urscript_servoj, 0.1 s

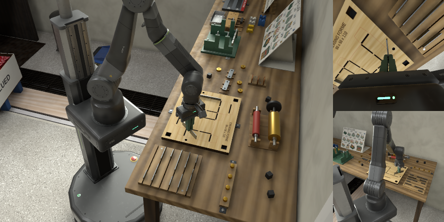R joints -37 30 109 -1 41 49, 398 173 60, 0 -1 -100, -19 -98 0, 2. Torso joints 474. Base. Camera 1048 -541 1039, -55 49 -68, 67 74 0
servoj([-0.6491, 0.5262, 1.8938, -0.0104, 0.7208, 0.8489])
rq_move(250)
set_torso([0.474])
set_base([0.000, 0.000, 0.0000])

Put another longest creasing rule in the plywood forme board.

servoj([-0.7562, 0.5409, 1.8644, 0.0010, 0.7376, 0.7900])
rq_move(255)
